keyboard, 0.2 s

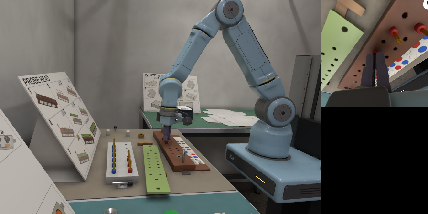R 41 258 798, 0 100 0, 54 0 84, 3. Base. Camera 306, 1 17 98, 100 -7 0

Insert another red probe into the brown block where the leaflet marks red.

> f1 x3
